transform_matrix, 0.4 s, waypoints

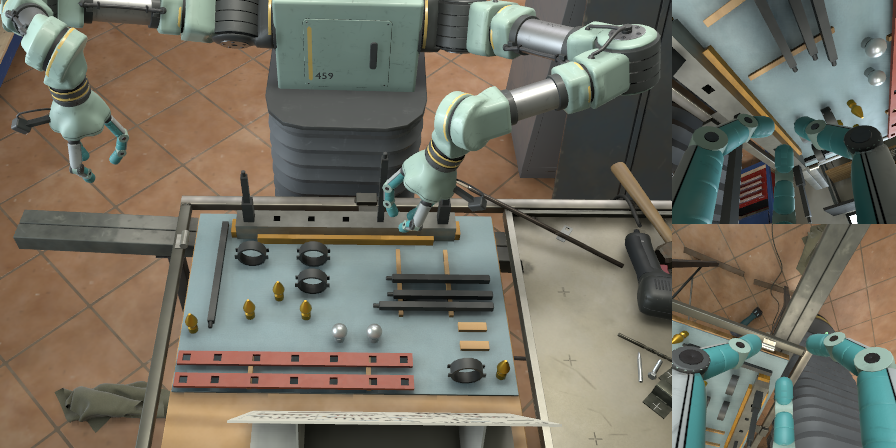R 376 -424 246, 0 0 -100, -99 10 0, 46, tips 0 -31 147, 27 16 147, -26 15 147. L 419 109 176, 1 -33 -95, 100 5 0, 22, tips 0 19 146, 16 -9 146, -16 -9 146. Base. Camera 1276 20 1186, -64 -2 -77, -4 100 0
right matrix: -0.104 -0.995 -0.001 0.376 -0.995 0.104 0.002 -0.424 -0.002 0.001 -1.000 0.246; gripper: 0.046; thumb: 0.000 -0.031 0.147; index: 0.027 0.016 0.147; middle: -0.026 0.015 0.147
left matrix: -0.047 0.999 0.014 0.419 0.944 0.049 -0.325 0.109 -0.325 -0.002 -0.946 0.176; gripper: 0.022; thumb: 0.000 0.019 0.146; index: 0.016 -0.009 0.146; middle: -0.016 -0.009 0.146
base: 0.000 0.000 0.000

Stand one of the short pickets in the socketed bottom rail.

right matrix: -0.101 -0.995 -0.002 0.376 -0.995 0.101 0.002 -0.424 -0.002 0.002 -1.000 0.245; gripper: 0.047; thumb: 0.000 -0.032 0.147; index: 0.026 0.016 0.147; middle: -0.026 0.016 0.147
left matrix: -0.021 1.000 0.000 0.445 1.000 0.021 -0.010 0.118 -0.010 -0.001 -1.000 0.095; gripper: 0.026; thumb: 0.000 0.021 0.147; index: 0.019 -0.010 0.147; middle: -0.018 -0.010 0.147
